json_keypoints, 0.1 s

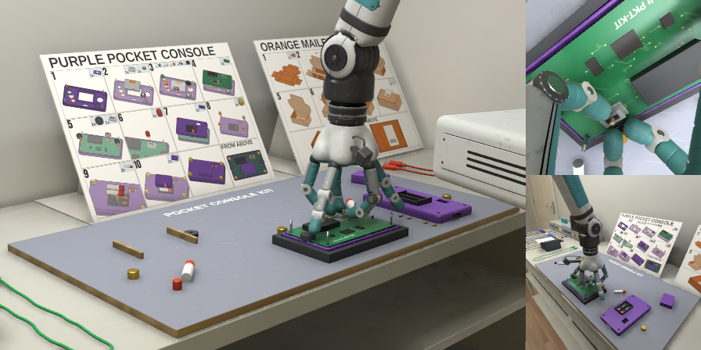R 439 158 38, 0 0 -100, 95 31 0, 19, tips 0 -17 133, 109 -36 132, 10 14 133, -10 14 133, -102 -33 138. Base. Camera -617 859 424, 86 -45 -25, -46 -89 2
{"arm": {"points": [439.2, 157.9, 158.0, 420.3, 151.9, 38.0, 457.5, 164.0, 37.9], "thumb": [0.0, -17.4, 132.6], "index": [109.4, -35.7, 132.4], "middle": [10.2, 14.3, 132.7], "ring": [-10.4, 14.1, 132.7], "little": [-102.0, -33.3, 138.5]}, "base": [0.0, 0.0, 0.000]}

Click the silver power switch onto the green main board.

{"arm": {"points": [437.5, 157.4, 164.0, 418.6, 151.3, 44.1, 455.9, 163.4, 44.0], "thumb": [0.0, -17.5, 132.6], "index": [109.7, -35.4, 132.1], "middle": [10.4, 14.4, 132.7], "ring": [-10.6, 14.2, 132.7], "little": [-107.0, -35.3, 134.5]}, "base": [-0.1, 0.1, 0.000]}
